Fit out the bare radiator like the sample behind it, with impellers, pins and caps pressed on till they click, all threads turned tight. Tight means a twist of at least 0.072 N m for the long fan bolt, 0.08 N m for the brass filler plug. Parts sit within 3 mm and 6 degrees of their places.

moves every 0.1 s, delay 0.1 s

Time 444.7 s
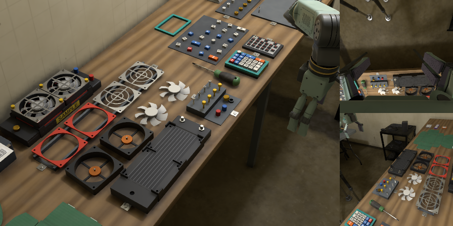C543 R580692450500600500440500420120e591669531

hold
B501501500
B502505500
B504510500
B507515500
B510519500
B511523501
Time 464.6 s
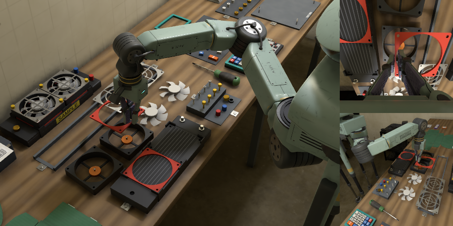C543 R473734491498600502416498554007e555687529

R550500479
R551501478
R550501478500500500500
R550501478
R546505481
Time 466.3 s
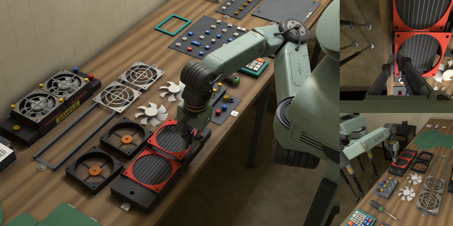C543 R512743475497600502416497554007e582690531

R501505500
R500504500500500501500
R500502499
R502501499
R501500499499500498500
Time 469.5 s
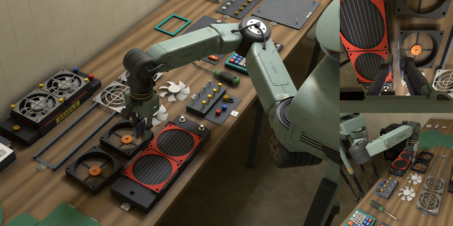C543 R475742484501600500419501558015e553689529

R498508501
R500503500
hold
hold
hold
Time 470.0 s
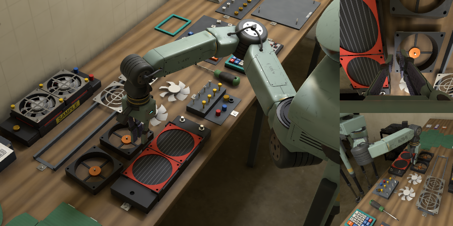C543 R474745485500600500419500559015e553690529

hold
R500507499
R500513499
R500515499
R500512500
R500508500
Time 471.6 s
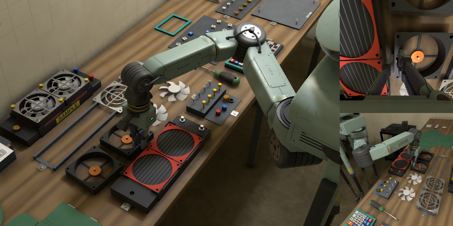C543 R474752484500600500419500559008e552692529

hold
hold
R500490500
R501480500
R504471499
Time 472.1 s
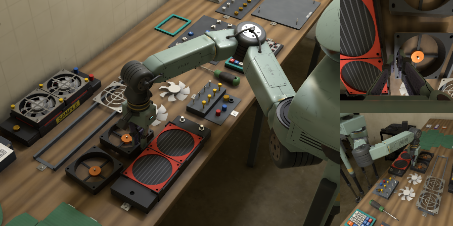C543 R474748484500600500419500559007e553691529

R510469497e508488499
R526474493501499501500e520491502
R542484489501498501500
R551493488501498501500
R553498487500498500500
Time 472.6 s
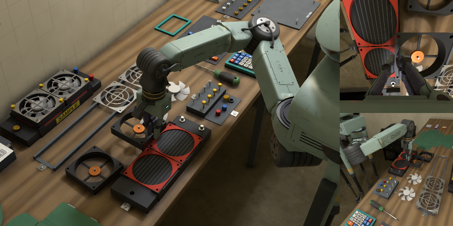C543 R490737480498600502418497557007e565686530

R551501487500498500500
R547502487500498500500
R536505490500498500500
R522508494500499500500
R510508497
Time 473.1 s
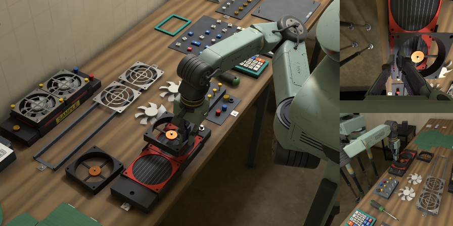C543 R511739475497600502416496554007e582688531

R503505499
hold
hold
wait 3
R500502500
R500505500
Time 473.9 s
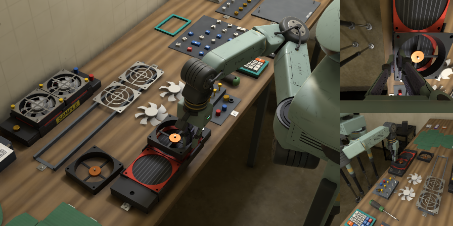C543 R512740475497600502416496554007e582689531

R500505500
R500504500
R501502500
R502500499
R501500499499500499500
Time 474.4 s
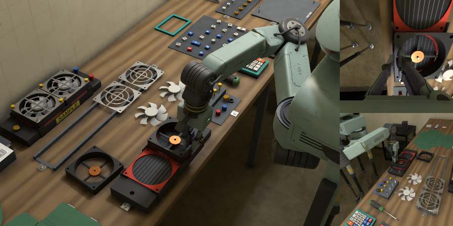C543 R512742474497600502416496554007e583690531

R500500500498500497500
R500500502
R501500502
R501501501
hold
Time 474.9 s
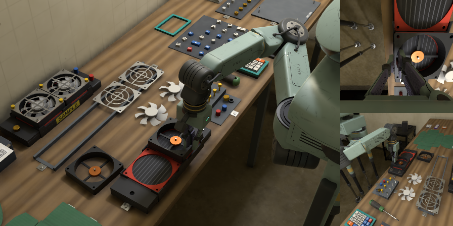C543 R512743475499600500416500554007e582690531

R499502501
R499502501500500500510
R499501500500500500508
hold
hold
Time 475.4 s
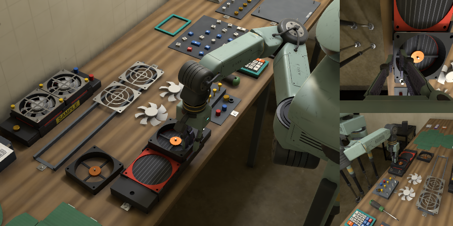C543 R512743475500600500416500555016e582691531

hold
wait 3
R500492500
R498484499
R489485496
R477491491500501500500
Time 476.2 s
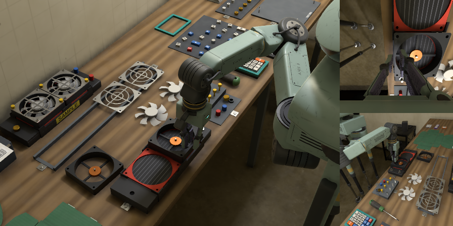C543 R511739475499600500416500555016e580688531

R463496486500502499500
R453498482500503500500
R448500480500503500500
R448500480
R448500480500502501500
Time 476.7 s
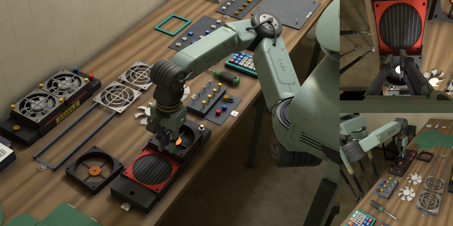C543 R489737466501600500418501558016e552681526

R448500480500503501500
R447500480500503501500
R449501481500503501500
R453505482
R459510484500502501500
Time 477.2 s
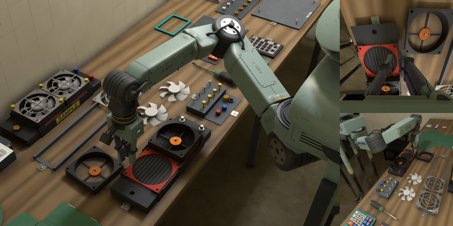C543 R462738456501600500421501562016e527681515

R473517490
R487521496
R496516500
R500508500500500501500
R500502500
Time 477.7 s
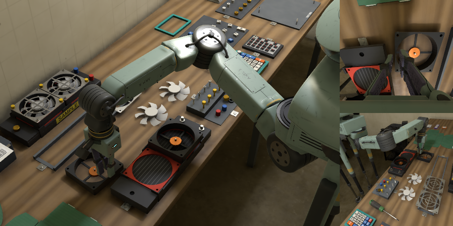C543 R452745452501600500422501563016e521684511

hold
hold
hold
hold
R500507500
R500513500
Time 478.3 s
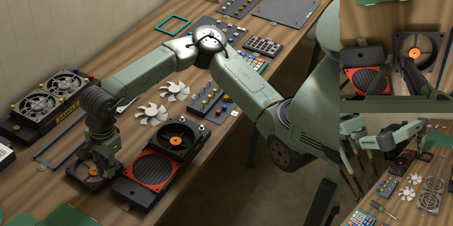C543 R452746452500600500422500563016e521685512

R500516500
R500513500
R500508500
R500503500
hold
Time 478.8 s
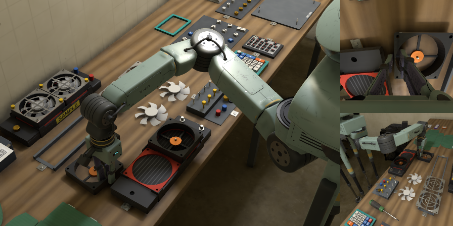C543 R452752452500600500422500563016e520687512

hold
R500500500500500500484
hold
hold
hold
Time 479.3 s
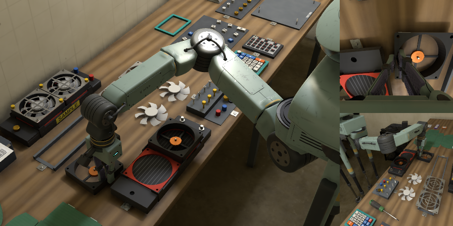C543 R452752452500600500422500563008e520687512

hold
hold
hold
hold
hold
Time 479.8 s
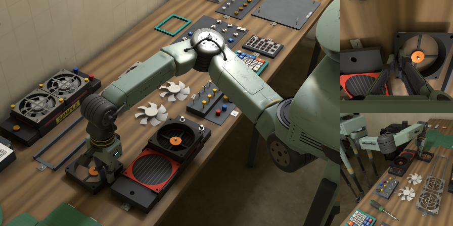C543 R452752452500600500422500563008e520687512

hold
R500490500
R500479500
R501470500
R506469500
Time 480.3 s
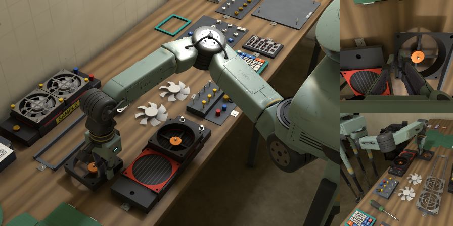C543 R453745452500600500422500563007e521684511

R519471499501499501500
R534478498501498501500
R545487497501497501500
R550495496500496500500
R551500496501496500500
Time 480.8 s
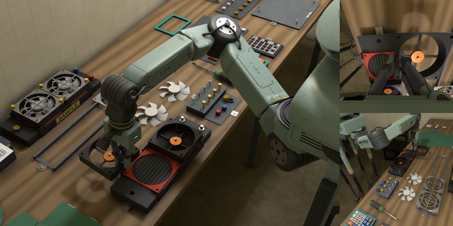C543 R471735451498600501420497559007e533677517

R551501496501496500500e528500514
R550501497501497500500
R546503497500497500500
R531509498
R515514499
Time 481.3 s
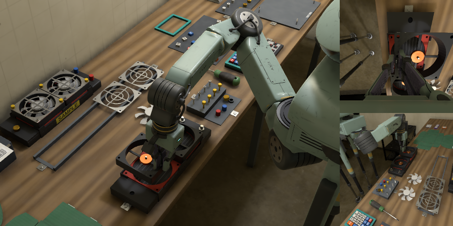C543 R494737450496600502416496555007e547677523

R505513499
R502507499
hold
R500500500
hold
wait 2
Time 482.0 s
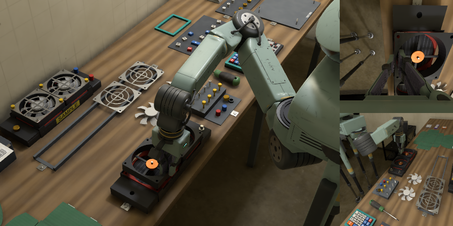C543 R495740449497600502416497555007e547679524

R500502500
R500505500501499501500
R500505500
R500504500
R501502499
R502501499
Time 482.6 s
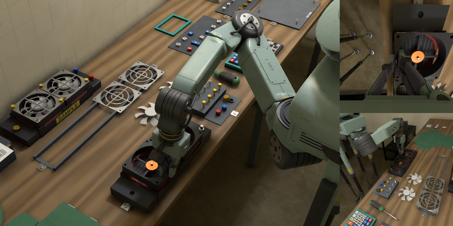C543 R495742449496600503416495554007e547679524

R502500499499500498500
R500500500498500496500
R499500499498500497500
hold
R500500499
